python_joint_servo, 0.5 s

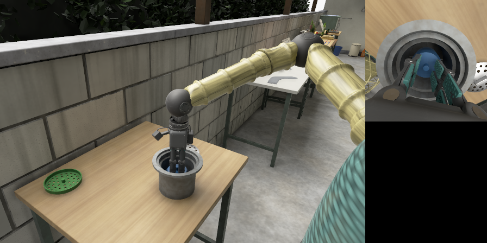R joints 115 43 61 118 -79 -71 25, 646 -138 102, 0 1 -100, 68 -73 -1, 34. Torso joints 559. Camera 162 380 622, 60 -67 -44, -73 -68 4
arm.servo_j([2.000, 0.746, 1.060, 2.051, -1.376, -1.243, 0.442])
arm.gripper.move(0.034)
torso.move(0.559)

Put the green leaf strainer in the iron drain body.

arm.servo_j([2.037, 0.682, 1.127, 1.956, -1.279, -1.320, 0.307])
arm.gripper.move(0.066)
torso.move(0.558)
